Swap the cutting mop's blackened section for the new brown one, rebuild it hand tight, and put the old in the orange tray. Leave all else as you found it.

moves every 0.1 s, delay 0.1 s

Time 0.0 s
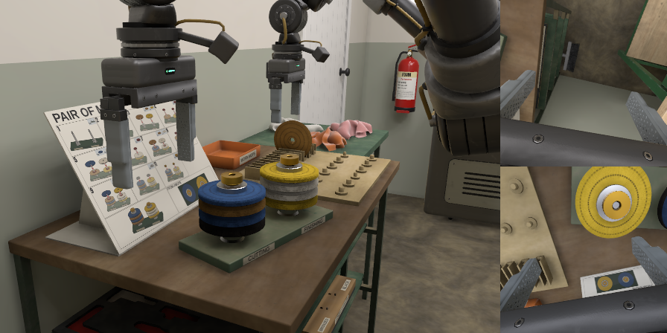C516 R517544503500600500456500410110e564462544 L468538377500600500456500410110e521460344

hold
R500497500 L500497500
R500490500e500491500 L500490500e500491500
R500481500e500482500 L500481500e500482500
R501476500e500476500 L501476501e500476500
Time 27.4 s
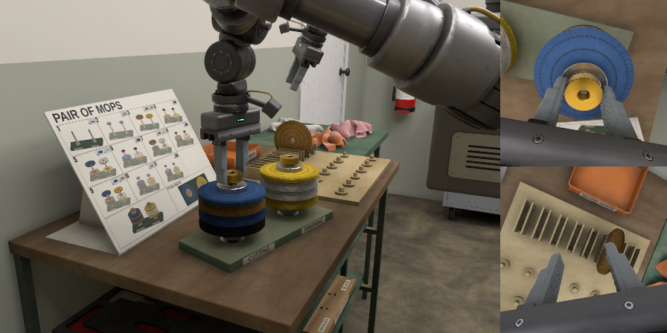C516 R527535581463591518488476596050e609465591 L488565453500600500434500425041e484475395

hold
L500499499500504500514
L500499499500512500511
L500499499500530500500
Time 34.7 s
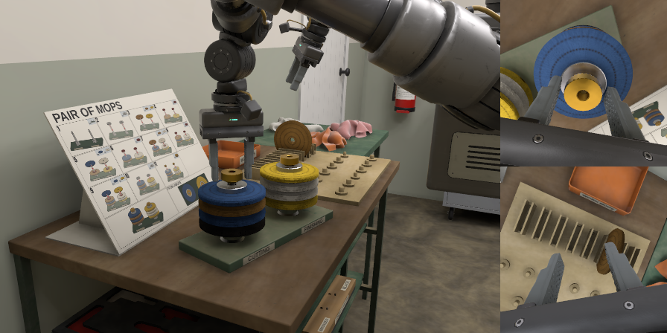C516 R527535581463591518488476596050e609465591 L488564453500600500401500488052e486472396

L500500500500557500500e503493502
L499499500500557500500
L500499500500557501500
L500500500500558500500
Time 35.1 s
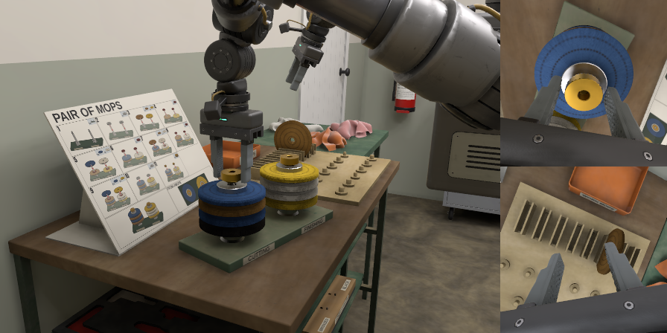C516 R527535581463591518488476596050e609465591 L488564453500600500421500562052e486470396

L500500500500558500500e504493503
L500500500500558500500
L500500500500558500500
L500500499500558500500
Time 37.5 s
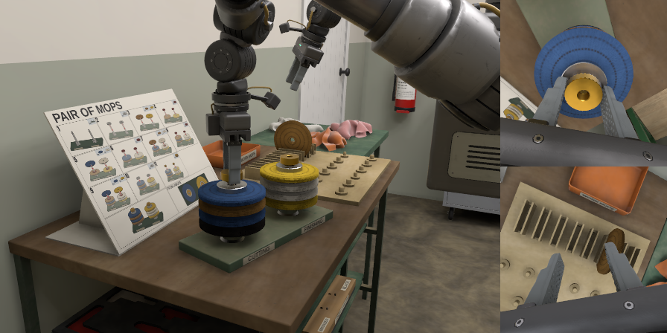C516 R527535581463591518488476596050e609465591 L488564453500600500532500405041e489465398

L500499500500442500490
L500499500500442500500e497504498
L500499500500442500500
L500499500500442500500
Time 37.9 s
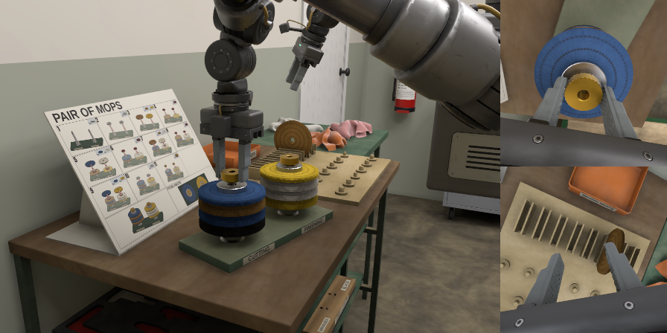C516 R527535581463591518488476596050e609465591 L488564453500600500590500456041e488467397

L500499500500443500500
L500499500500443500500e499503498
L500499500500442500500
L500499500500442500500
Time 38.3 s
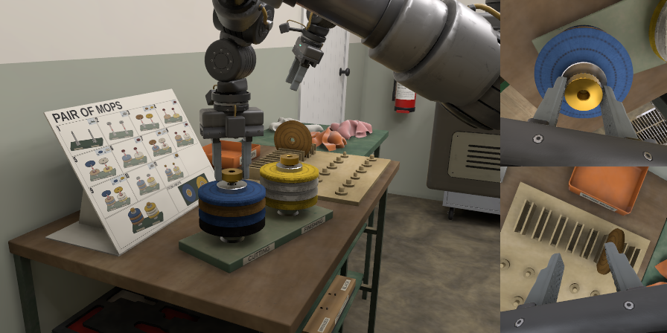C516 R527535581463591518488476596050e609465591 L488564453500600500595500532041e487470397

L500498500500442500500
L500498500500442500500e498503498
L500498500500442500500
L500498500500442500500
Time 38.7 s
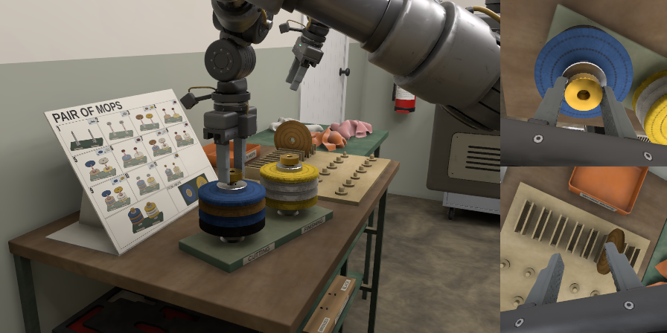C516 R527535581463591518488476596050e609465591 L488564453500600500544500590041e486472396

L500498500500442500500e499502499
L500498500500442500500
L500498500500443500500
L500498500500443500500
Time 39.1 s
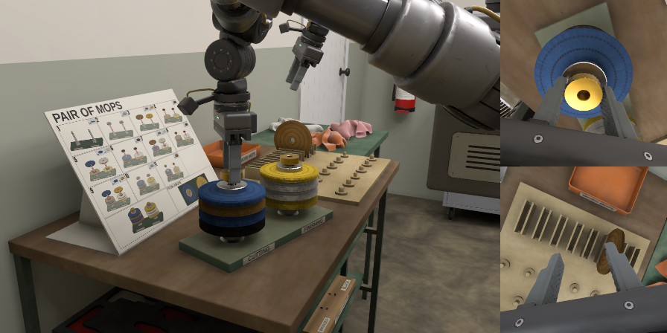C516 R527535581463591518488476596050e609465591 L488564453500600500466500594041e485473396

L500498500500443500500e499502499
L500497500500442500500e504491501
L500498500500442500500
L501499500500442500500e501497500
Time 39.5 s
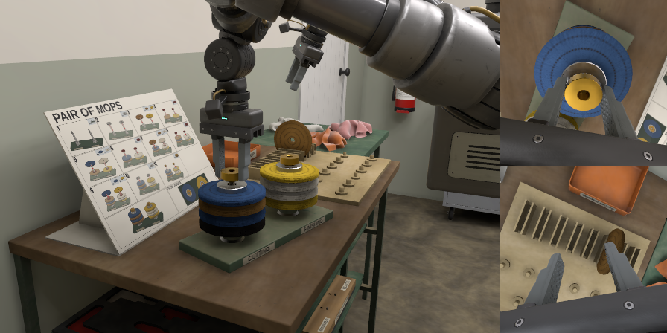C516 R527535581463591518488476596050e609465591 L488564453500600500409500542041e485474395

L501500499500443500500
L500499499500443500500
L500499499500442500500
L500499500500446500500e499503500
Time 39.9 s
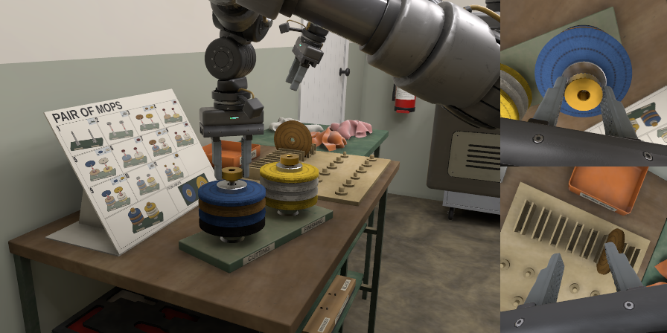C516 R527535581463591518488476596050e609465591 L488564453500600500406500465041e484474395

L500499500500464500500
hold
hold
hold
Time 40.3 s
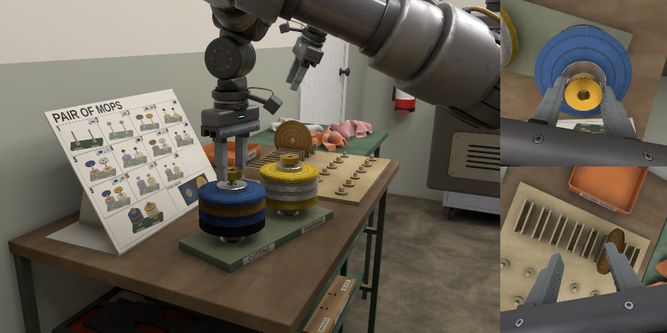C516 R527535581463591518488476596050e609465591 L488563453500600500436500423041e484475395

L501495500
L500491501500502500500e506487501
L493489506500511500500e509482507
L485491512500523500500e507486512
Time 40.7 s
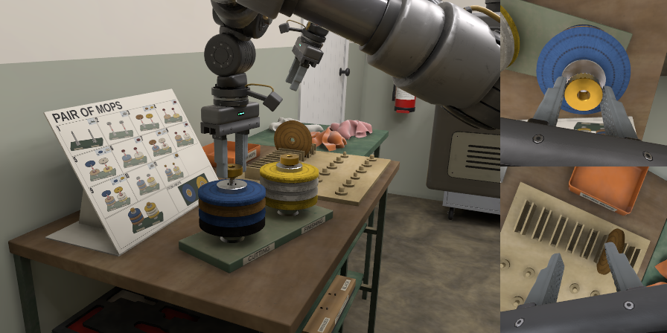C516 R527535581463591518488476596050e609465591 L487561453500600500434500425041e485473395

L479493518500538500500e505492518
L475496521500548500500
L472498524500554501500
L471499525500555501500
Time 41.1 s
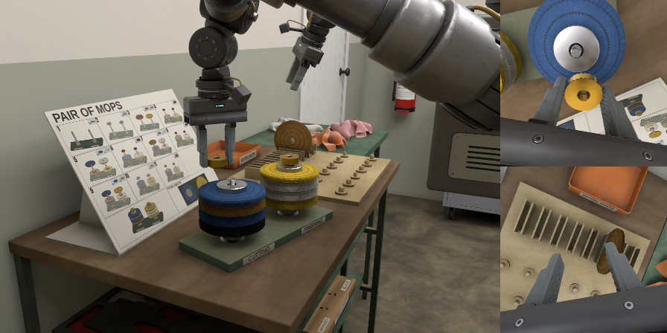C516 R527535581463591518488476596050e609465591 L479559461501600500405501469041e487469401

L472501523500554501500
L474505521500555500500
L479513517500555500500
L484519514501555501500e498513520
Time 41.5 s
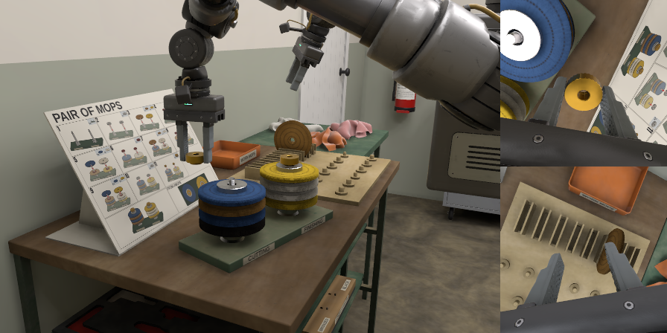C516 R527535581463591518488476596050e609465591 L468561470501600500409501542041e489470413

L490527509501555501500e493520512
L494533504500554500500e490526507
L498538501500555500500e490527505
L499540501500554500500e491528504
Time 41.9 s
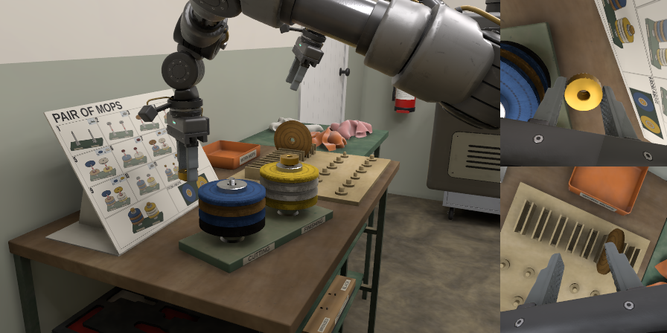C516 R527535581463591518488476596050e609465591 L464572473500600500463501593041e487477419

L501541500501555500500e491529503
L501540500501554500500e491532502
L501539499500553501500e492532502
L500536500500549501500e494529502
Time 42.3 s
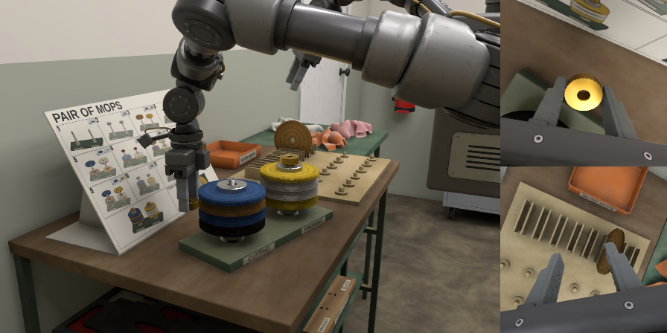C516 R527535581463591518488476596050e609465591 L464588473501600500536500593041e483489421

L500527500500532500500e497520503
L501517500e498513501
L500507500e500504502
hold
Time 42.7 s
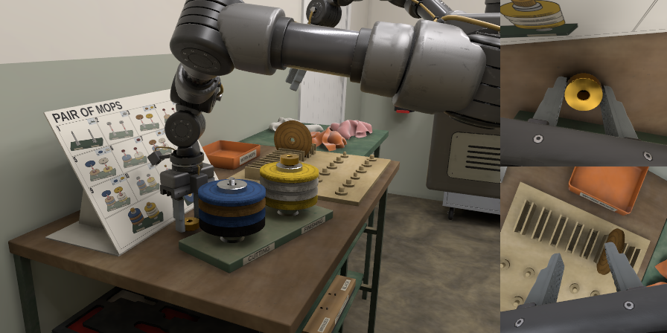C516 R527535581463591518488476596050e609465591 L464598473500600500568500574041e482498422

hold
hold
L500499500
L500499500500500500517
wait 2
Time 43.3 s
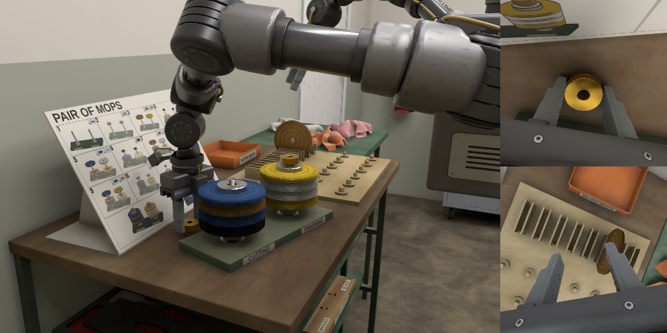C516 R527535581463591518488476596050e609465591 L464599473500600500567500574041e482498422

hold
hold
hold
L500494500500500500504
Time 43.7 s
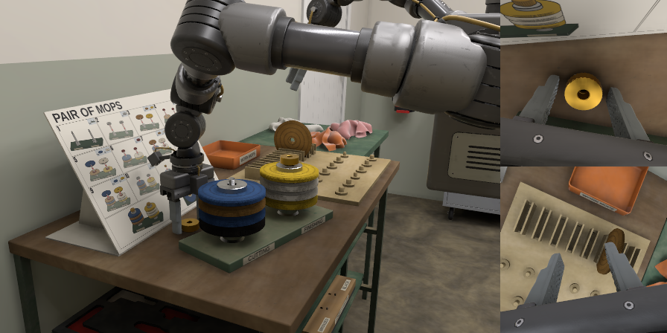C516 R527535581463591518488476596050e609465591 L464599473500600500567500574058e482498422

L501481500
L501466499500500500509
L503454497
L507447494500500500511
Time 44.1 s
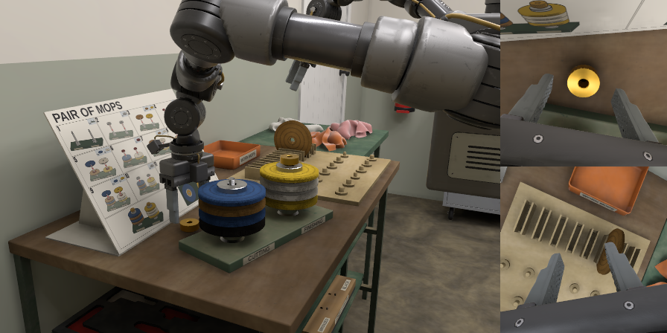C516 R527535581463591518488476596050e609465591 L464590473500600500567500574071e482493421

L513446490
L520452482500500500509
L528459475
L535469469500500499508e506473463
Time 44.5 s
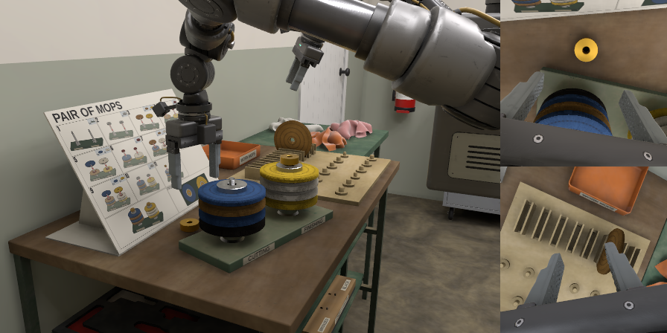C516 R527535581463591518488476596050e609465591 L470569468499600500567500574091e484479413

L540479466
L543488464499500499507
L544495463
L540499466500500499504
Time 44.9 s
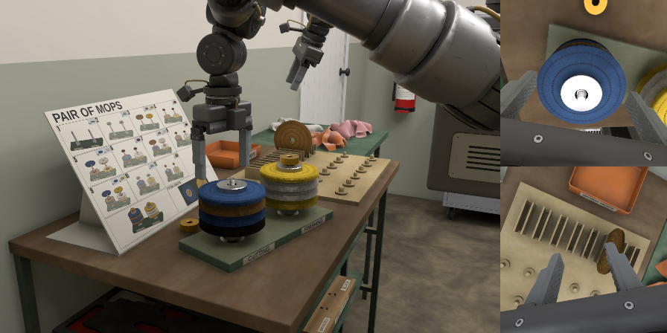C516 R527535581463591518488476596050e609465591 L486561454499600500567500574106e486470398

L534501471500500499500
L523501480e503496486
L512501490
hold
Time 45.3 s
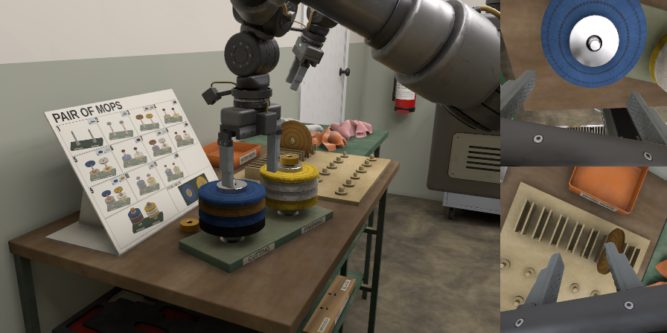C516 R527534581463591518488476596050e609465591 L497561444499600501567500574110e487469388

hold
hold
L500508500
L500517499
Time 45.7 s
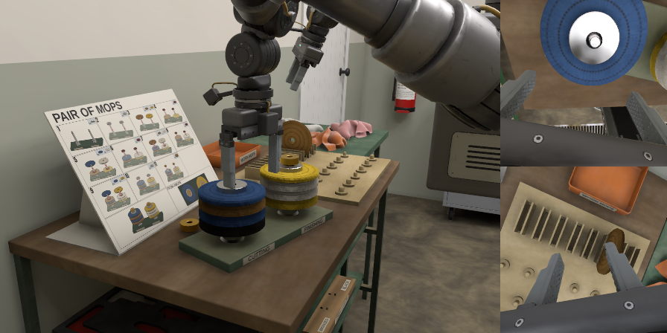C516 R527535581463591518488476596050e609465591 L497562444500600500567500574110e487469388

L500524500
L499523501
L497517503
L495509505
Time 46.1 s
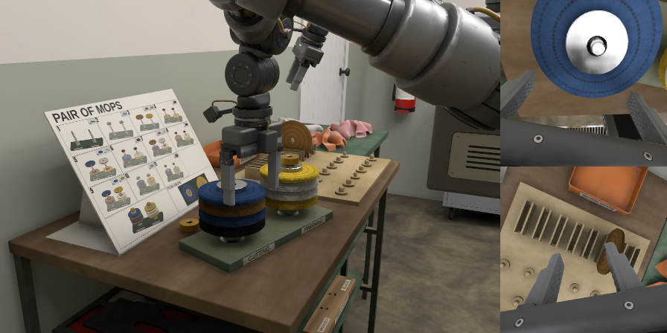C516 R527535581463591518488476596050e609465591 L497570444500600500567500574110e484474390

L496503504
hold
hold
L500500499500500500460
L500500499500500500460
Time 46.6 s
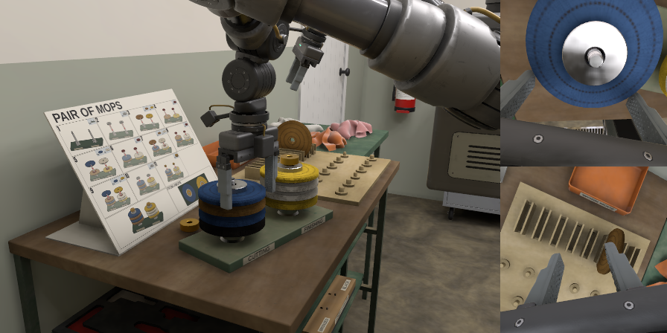C516 R527535581463591518488476596050e609465591 L496572446500600500567500574110e484476392

L500499500500500500460
L500499500500500500490
L500499500500500500490
L500494500500500500490
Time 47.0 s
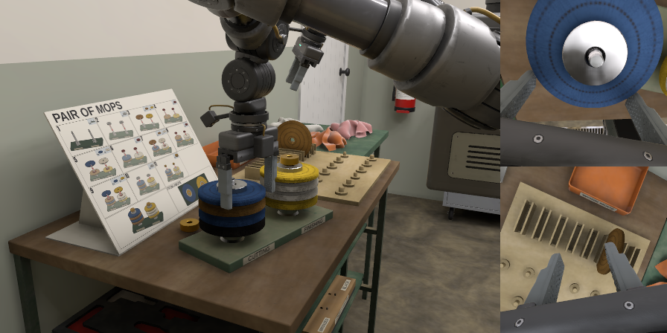C516 R527535581463591518488476596050e609465591 L496572446500600500567500574108e484476391

L500489500
L500485500
L501485500
L500488500
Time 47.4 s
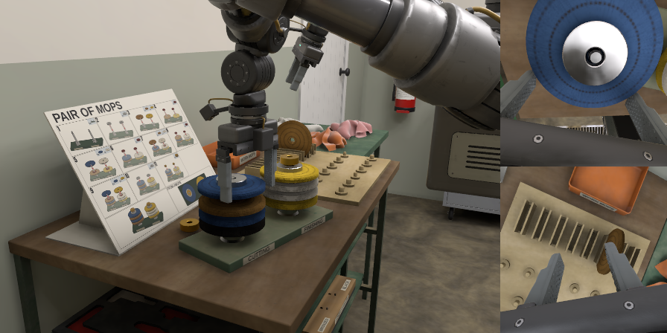C516 R527535581463591518488476596050e609465591 L496568445501600500567500574108e484474391

L500494500
hold
hold
L500490500
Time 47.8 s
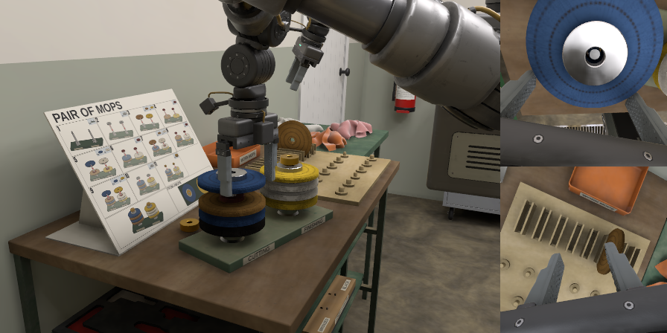C516 R527535581463591518488476596050e609465591 L496566445501600500567500574108e485472390

L500482502500501501500
L499479514501508501500e508484510
L497485529500515501500e506487526
L494491546500522500500e505491542
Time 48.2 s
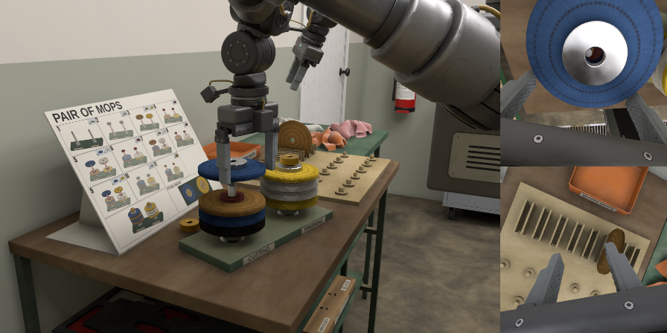C516 R527534581463591518488476596050e609465591 L495560448500600500572500569108e487469391

L493496556500525500500
L492499560501526500500
L493499560501526501500
L493499559501525501500
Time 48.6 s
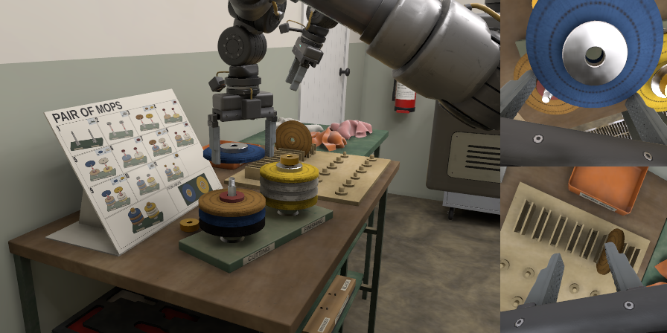C516 R527535582463591518488476596050e609465591 L493559470501600499591500541108e489467409

L493499559501525501500
L493500559501525501500
L492501559501526501500
L493511555501528501500
